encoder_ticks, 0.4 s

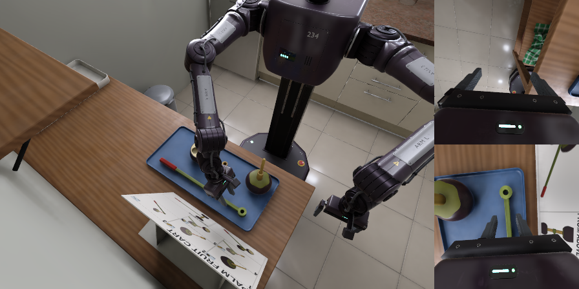R joints 88 10 -111 53 -55 23 -125, 622 -11 59, 3 34 -94, 100 -9 0, 41. L joints 96 53 -114 84 -71 5 122, 520 343 60, 0 0 -100, 0 -100 0, 110. Torso joints 746. Base. Camera 927 151 881, -49 -31 -82, -50 86 -3
3053,2157,789,2648,1419,2313,630,41,3136,2647,749,3005,1245,2108,3433,110,746,0,0,2048

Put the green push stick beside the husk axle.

3052,2150,784,2634,1420,2320,625,41,3136,2646,749,3003,1245,2109,3432,110,746,0,0,2048
